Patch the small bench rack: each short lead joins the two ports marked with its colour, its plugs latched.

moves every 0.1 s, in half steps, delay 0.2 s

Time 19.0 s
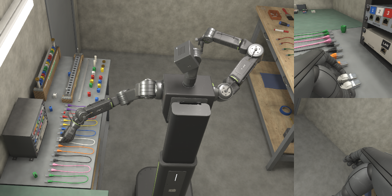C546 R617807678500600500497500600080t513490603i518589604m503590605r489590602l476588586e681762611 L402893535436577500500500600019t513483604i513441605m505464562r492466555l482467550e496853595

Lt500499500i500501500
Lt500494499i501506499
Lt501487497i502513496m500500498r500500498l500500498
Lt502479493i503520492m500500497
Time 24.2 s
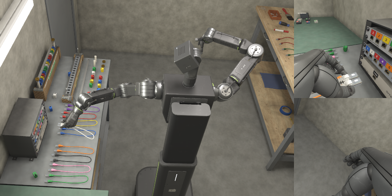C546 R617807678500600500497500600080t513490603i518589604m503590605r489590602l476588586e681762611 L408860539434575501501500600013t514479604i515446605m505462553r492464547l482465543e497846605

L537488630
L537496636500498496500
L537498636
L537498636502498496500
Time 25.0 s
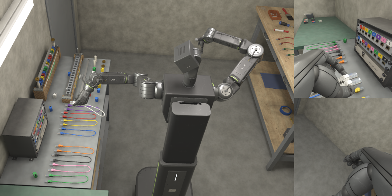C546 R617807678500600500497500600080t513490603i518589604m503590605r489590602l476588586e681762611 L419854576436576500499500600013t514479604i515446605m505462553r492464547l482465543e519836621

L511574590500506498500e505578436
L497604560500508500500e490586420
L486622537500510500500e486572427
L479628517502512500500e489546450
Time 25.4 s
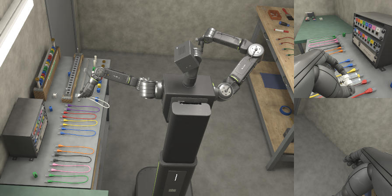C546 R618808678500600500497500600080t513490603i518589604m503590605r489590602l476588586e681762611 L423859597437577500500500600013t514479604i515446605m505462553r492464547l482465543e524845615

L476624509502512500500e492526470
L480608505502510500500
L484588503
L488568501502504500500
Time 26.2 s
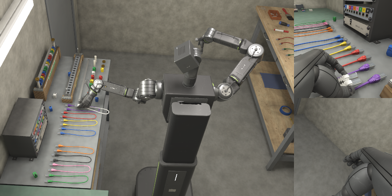C546 R617807678500600500497500600080t513490603i518589604m503590605r489590602l476588586e681762611 L418890604436577505508500600013t515479604i514446605m505462553r492464547l482465543e520856603

Lt500502500i501499500
Lt500502500i501498500
Lt499505500i500494500m500500501r500501501l500500501
Li499494500m500501505r500502503l500501503
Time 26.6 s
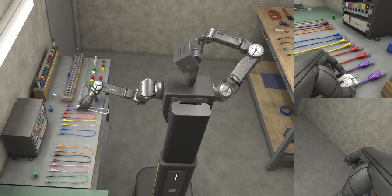C546 R617807678500600500497500600080t513490603i518589604m503590605r489590602l476588586e681762611 L418893603436577505509500600016t515481605i514443606m505462553r492464547l482465543e520857602

Lt498502500m500500505r500502505
Li499499500m500500505r500501503l500501505
L502496498m500500505r500500502
L506488498i499500500r500500502l501501503
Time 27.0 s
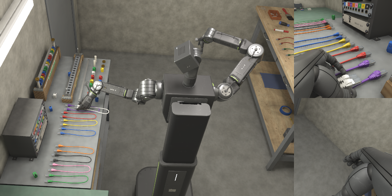C546 R617807678500600500497500600080t513490603i518589604m503590605r489590602l476588586e681762611 L418893603436577506509500600023t514485605i514437606m505463556r492466550l482466545e520857602

L510480497t499496500i499503500m500500503r500500504l501501502
L516472497t499494500i499506500m500500502
L522468497t500495500i500506500e522502499
L530466494t500495500i500505500e525510489
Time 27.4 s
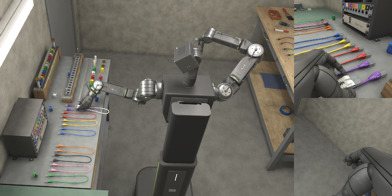C546 R617807678500600500497500600080t513490603i518589604m503590605r489590602l476588586e681762611 L418891603436577506509500600021t513484605i513438606m505463561r492466553l482467549e521857602

L534466494t501496499i501505499e525516481
L528474495t501489498i501512497m500500498r500500498l500499499e519514483
Lt500499500i500502500m499500500r499500500l500499500
Li499497501r500500501
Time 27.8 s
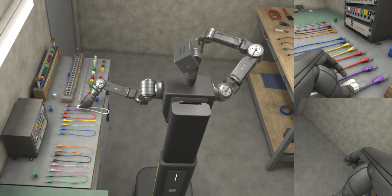C546 R617807678500600500497500600080t513490603i518589604m503590605r489590602l476588586e681762611 L422886603436577506509500600012t513478604i513444606m506463563r492466555l482468550e525858601

Lm500500501l500500501
hold
hold
hold
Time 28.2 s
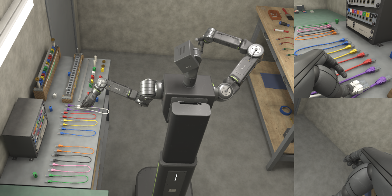C546 R618807678500600500497500600080t513490603i518589604m503590605r489590602l476588586e681762611 L424885603436577506509500600008t513476604i513447605m505463562r492466555l482467550e526859600

L495500476500498500500t500501500i500498500e491510482
L487500453t500507500i500492500e484520465
L478502423500496500500t500513500i500487500
L473502399500496500500t500516500i500484500e484518467
L466502380500494500500e485506489
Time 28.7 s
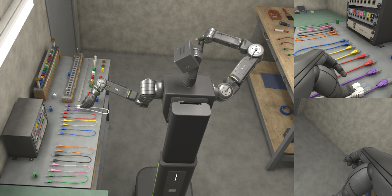C546 R618808678500600500497500600080t513490603i518589604m503590605r489590602l476588586e681762611 L424885600436577505508500600013t513478604i513443606m505463563r492466556l482467550e525860598

L465502368500494500500e482502497
L465504360500494500500e473506485
L464504358500492502500e464512468
L465502364
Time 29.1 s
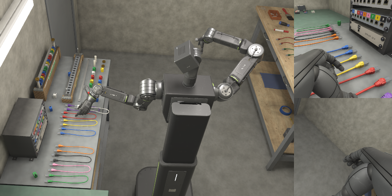C546 R617807678500600500497500600080t513490603i518589604m503590605r489590602l476588586e681762611 L419885583436577504506500600035t512493604i513428606m505463562r492466556l482467550e522862594

L467502376500494502500
L473502397500494500500
L480500419
L487500449
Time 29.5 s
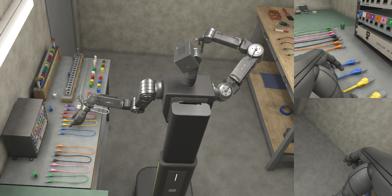C546 R617807678500600500497500600080t513490603i518589604m503590605r489590602l476588586e681762611 L413886562436577502503500600036t512494604i513427606m505463562r492466556l482467550e517864588

L495498472
hold
hold
hold
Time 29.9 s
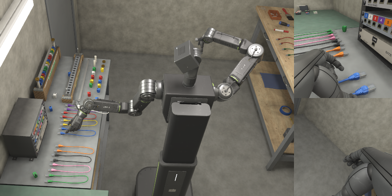C546 R617807678500600500497500600080t513490603i518589604m503590605r489590602l476588586e681762611 L410886552436577501501500600036t512494604i513427606m505463562r492466556l482467550e513865584

hold
L490504499
L478510499
L466516498
L462520498500498500500
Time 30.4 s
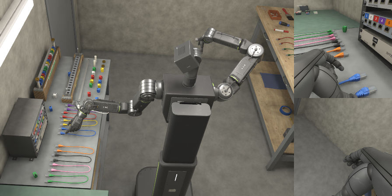C546 R617807678500600500497500600080t513490603i518589604m503590605r489590602l476588586e681762611 L410886551436577500501500600036t512494604i513427606m505463562r492466556l482467550e512865584

L466522498
L472522497
L480520499
L488518499
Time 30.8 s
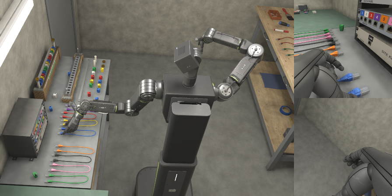C546 R617807678500600500497500600080t513490603i518589604m503590605r489590602l476588586e681762611 L405889551436577500500500600036t512494604i513427606m505463562r492466556l482467550e507864583

L494510498
hold
hold
Lt500496500i500501500
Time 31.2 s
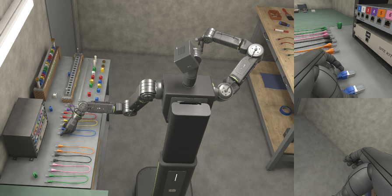C546 R617807678500600500497500600080t513490603i518589604m503590605r489590602l476588586e681762611 L401893551436577500500500600036t512494604i513427606m505463562r492466556l482467550e505864582

Lt500494500i500503500
hold
Lt500495500i500503500
Li500503500
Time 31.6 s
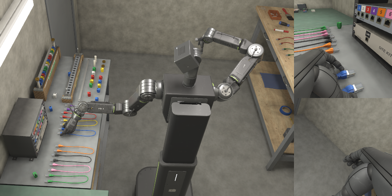C546 R617807678500600500497500600080t513490603i518589604m503590605r489590602l476588586e681762611 L401893551436577500500500600032t513490604i513429606m505463562r492466556l482467550e505864582

Lt500497500i500504500
Lt500497500i500504500
Lt500496500i500505500
Lt500496500i500505500
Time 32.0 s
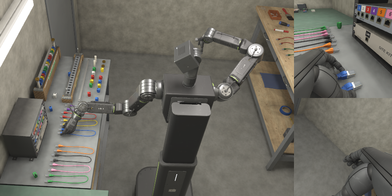C546 R617807678500600500497500600080t513490603i518589604m503590605r489590602l476588586e681762611 L401893551436577500500500600026t513486604i513433606m505463562r492466556l482467550e505864582

Lt500496500i500506500
Lt500496500i500507500
Lt500496500i500507500
Lt500496500i500507500
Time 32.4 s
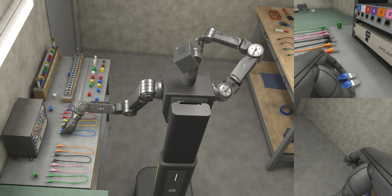C546 R617807678500600500497500600080t513490603i518589604m503590605r489590602l476588586e681762611 L401893551436577500500500600018t513482605i513439606m505463562r492466556l482467550e505864582

Lt500498500
Lt500495499i501507498r500500499l500500499
Lt501487496i502514495m500500497r500500498l500500498
Lt502478493i504521492r500500497
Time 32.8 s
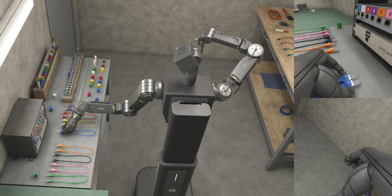C546 R617807678500600500497500600080t513490603i518589604m503590605r489590602l476588586e681762611 L401893551436577500500500600014t513480605i512444606m505463562r492466556l482467550e505864582

Lt502477492i503521492l501500498
Lt502477493i503521492m500500497r500500498l501500498
Lr500500498
Lm500500497r500500498l500500498
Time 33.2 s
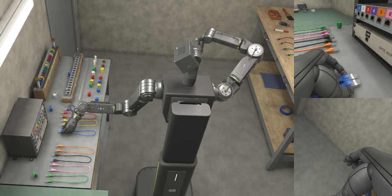C546 R617807678500600500497500600080t513490603i518589604m503590605r489590602l476588586e681762611 L401893551436577500500500600012t513479604i513445605m505463560r492466553l482467548e505864582

Lt503477492m500500497r500500498l500500498
Lr500500498
Lm500500498r499500498l500500498
Li501522491m500500498r499500498
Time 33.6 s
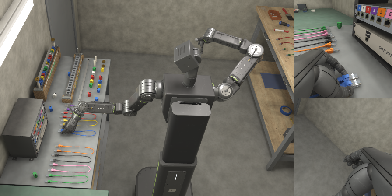C546 R617807678500600500497500600080t513490603i518589604m503590605r489590602l476588586e681762611 L401893551436577500500500600012t512479604i515445606m505463556r492466551l482467546e505864582

Lt504478493r500499498l500499498
Lm500499498
Lr500499499
Lt501477492r500499499l500499499
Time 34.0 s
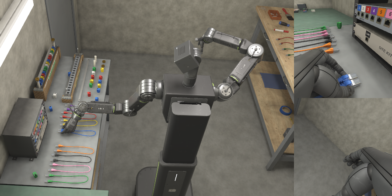C546 R617807678500600500497500600080t513490603i518589604m503590605r489590602l476588586e681762611 L401893551436577500500500600012t514479604i512445605m506463554r492466548l482466544e505864582

hold
Lr500499499
Lr499499500
hold
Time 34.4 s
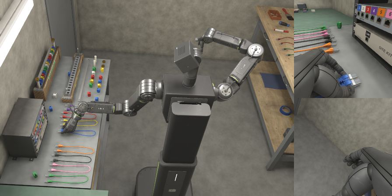C546 R617807678500600500497500600080t513490603i518589604m503590605r489590602l476588586e681762611 L401893551436577500500500600013t514479604i512445605m505462552r492465547l482465543e505864582

hold
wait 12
Lt501478493
hold
hold
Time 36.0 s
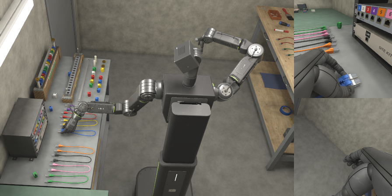C546 R617807678500600500497500600080t513490603i518589604m503590605r489590602l476588586e681762611 L401893551436577500500500600013t513479604i513445605m505462552r491464547l482465543e505864582

hold
hold
L502484498
L504468498
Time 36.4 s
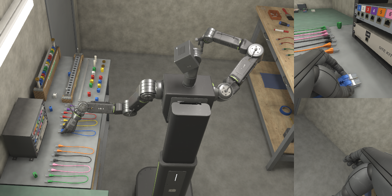C546 R617807678500600500497500600080t513490603i518589604m503590605r489590602l476588586e681762611 L401893551436577500500500600013t513479604i513445605m505462552r491464547l482465543e505864582

L508448498500500502500
L510432497500502502500
L512410495500502504500e501496510
L514390495500504504500e495492518
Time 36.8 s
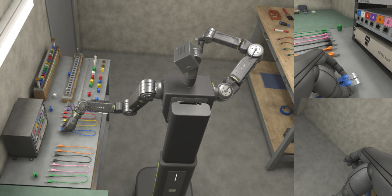C546 R617807678500600500497500600080t513490603i518589604m503590605r489590602l476588586e681762611 L402888551436577500500500600013t513479604i513445605m505462552r491464547l482465543e505864583

L514374499500504504500e488474547
L515368509500506504500e480454577
L508380536500506502500e481436599
L503402564500506502500e487430599
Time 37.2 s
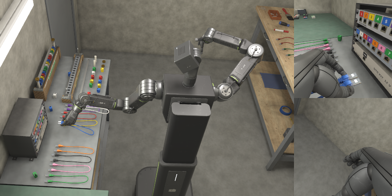C546 R617807678500600500497500600080t513490603i518589604m503590605r489590602l476588586e681762611 L403870551434575501502500600013t513479604i513445605m505462552r491464547l482465543e504862586

L493432595500506500500
L486456617500506498500
L481476631500506498500
L477486637500508498500t502477492e507448556
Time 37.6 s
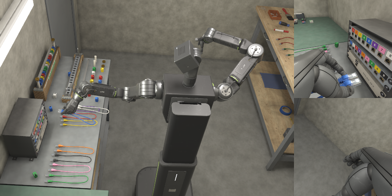C546 R617808678500600500497500600080t513490603i518589604m503590605r489590602l476588586e681762611 L404857560434575504505500600013t513479604i513445605m505462552r491464547l482465543e502852601

L475498637500508498500e505450550
L473510634500510498500e500458538
L468538612500514498500
L462568586500516500500
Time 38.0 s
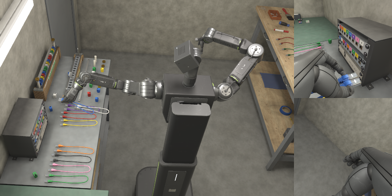C546 R617807678500600500497500600080t513490603i518589604m503590605r489590602l476588586e681762611 L400854584435576506509500600013t513479604i513445605m505462552r491464547l482465543e503845609

L459600552502520500500
L457620526502520500500e475538451
L458626508502520500500
L462622500502518500500
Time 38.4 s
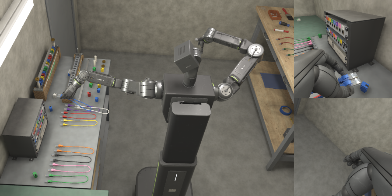C546 R617807678500600500497500600080t513490603i518589604m503590605r489590602l476588586e681762611 L394865598437577511517501598012t513479604i513445605m505462552r491464547l482465543e501843610

L468608496502516500500
L476590495502512500500
L484572495
L490554497t501483495i503517495
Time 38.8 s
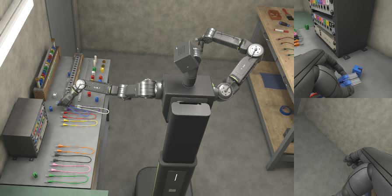C546 R617807678500600500497500600080t513490603i518589604m503590605r489590602l476588586e681762611 L387884599438576517527500596012t513479604i513445605m505462552r491464547l482465543e496849601

L494534496500502500500t500494499i501506499
Lt500501500i500499500
Lt500502500
Lt500502500i500499500
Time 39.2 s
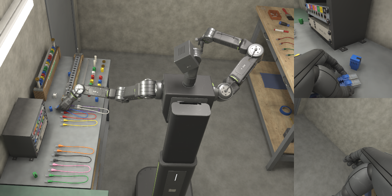C546 R617807678500600500497500600080t513490603i518589604m503590605r489590602l476588586e681762611 L385892599438576518529500596014t513479604i513444606m505462552r491464547l482465543e493850597

Lt500502500i500498500
Lt500505500i500494500m500500502r500501501l500500501
Lm500501505r500501504
Lt500502500r500501503l500501503
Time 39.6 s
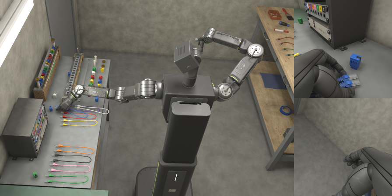C546 R617807678500600500497500600080t513490603i518589604m503590605r489590602l476588586e681762611 L385893599438576519529500596017t513482604i513442606m505462552r491464547l482465543e492850596

Lm500500505r500501506l501502505
L502496498m500500505
L506488498r500501504l500500503
L510480495t500497500i500504500m500501503l500500503
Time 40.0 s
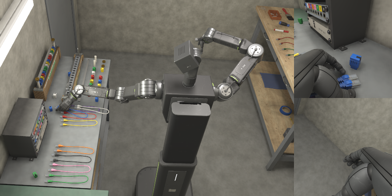C546 R617807678500600500497500600080t513490603i518589604m503590605r489590602l476588586e681762611 L385893599438576519529500596022t513485604i513437606m505463558r491466552l482467547e492850596

L518472493t500495500i500506500
L524466493t500495500i500506500m500500501
L532464490t500495500i500504500
L533464488t500498500
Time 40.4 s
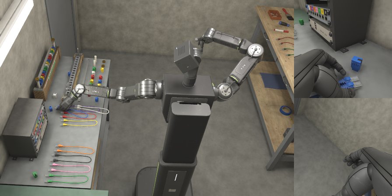C546 R617807678500600500497500600080t513490603i518589604m503590605r489590602l476588586e681762611 L386890599438576519529500596017t513482604i513441606m506464562r491467555l482467550e494850597

L528474491t500494499i500508498l500500499
L516484493500500500500t500499500i500501500l501500500
Lt500499500
hold
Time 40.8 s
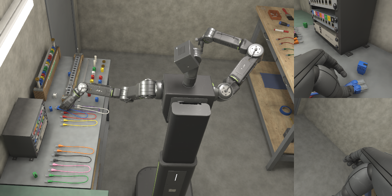C546 R617807678500600500497500600080t513490603i518589604m503590605r489590602l476588586e681762611 L391885597438576519529500596009t513477604i513447605m506463562r491467555l482467550e500852600

hold
L505498478500498500500
L510498455500496500500
L516500427500492502500
L521500407500490502500
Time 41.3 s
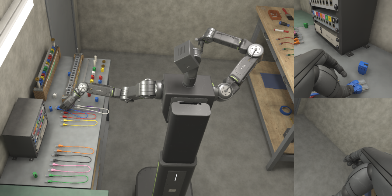C546 R617807678500600500497500600080t513490603i518589604m503590605r489590602l476588586e681762611 L391885597438577519529500596010t513477604i513445606m506463562r491467555l482467550e500852600

L524502389500490502500
L528500376500488502500
L529502368500488502500
L531500364500486502500
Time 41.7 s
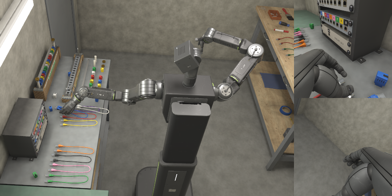C546 R617807678500600500497500600080t513490603i518589604m503590605r489590602l476588586e681762611 L394885584437576516525500597010t513477604i513445606m506463562r491467555l482467550e503856597

L531500362500486502500
L531500362500486502500
L529502364500486502500
L529502364500486502500
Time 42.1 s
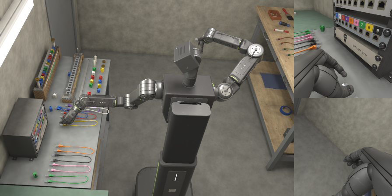C546 R617807678500600500497500600080t513490603i518589604m503590605r489590602l476588586e681762611 L398885563435575512518500598010t513477604i513445606m506463562r491467555l482467550e506860591

L529500364500486502500
L529500364500486502500
L531500364498486502500
L529500366498486502500
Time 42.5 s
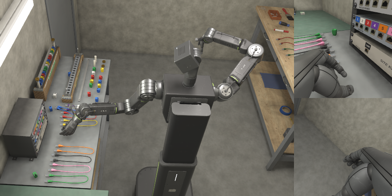C546 R617807678500600500497500600080t513490603i518589604m503590605r489590602l476588586e681762611 L402886544434575508512500599010t513477604i513445606m506463562r491467555l482467550e506864584

L527500374500488502500
L524500389500488502500e495512442
L521500407500490502500
L516500427
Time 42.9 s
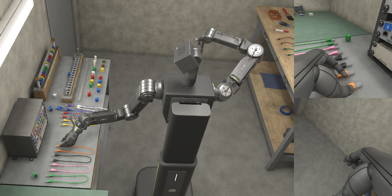C546 R617807678500600500497500600080t513490603i518589604m503590605r489590602l476588586e681762611 L407886520432574503504500600010t513477604i513445606m506463562r491467555l482467550e505867574

L512500453
L507500474500496500500
L503500490500498500500
hold
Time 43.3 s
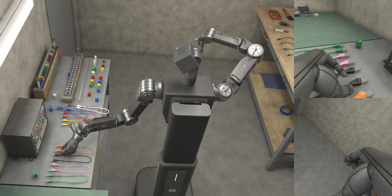C546 R617807678500600500497500600080t513490603i518589604m503590605r489590602l476588586e681762611 L410886507432573500500500600010t513477604i513445606m506463562r491467555l482467550e505868567

hold
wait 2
L490504499
L480512497
L468518498500502500500
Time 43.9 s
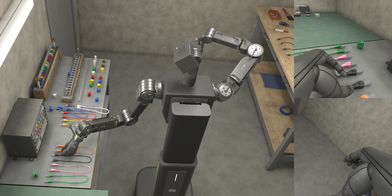C546 R617807678500600500497500600080t513490603i518589604m503590605r489590602l476588586e681762611 L410886506432573500499500600010t513477604i513445606m506463562r491467555l482467550e505868567

L464522498
L466522498
L470520498
L478520499
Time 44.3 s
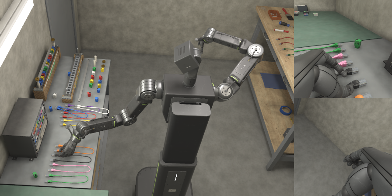C546 R617807678500600500497500600080t513490603i518589604m503590605r489590602l476588586e681762611 L407888506432573500500500600010t513477604i513445606m506463562r491467555l482467550e502867566

L484516499
hold
hold
hold
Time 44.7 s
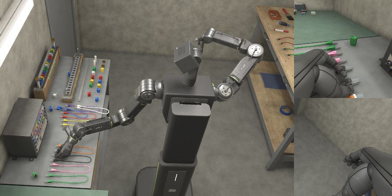C546 R617807678500600500497500600080t513490603i518589604m503590605r489590602l476588586e681762611 L402892506432573500500500600010t513477604i513445606m506463562r491467555l482467550e498866565

L500500498t500498500i500504500
Lt499496500i500506500
Li500507500
Lt500496500i501507500
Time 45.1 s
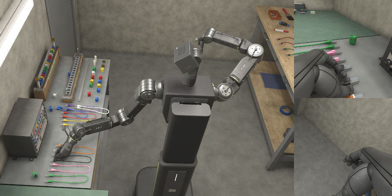C546 R617807678500600500497500600080t513490603i518589604m503590605r489590602l476588586e681762611 L401893506432573500500500600010t513477604i513445606m506463562r491467555l482467550e498866564

hold
Lt501492498i502510497m500500499l500500499
Lt502484494i503517492m500500497r500500498l500500498
Lt503477490i504522488
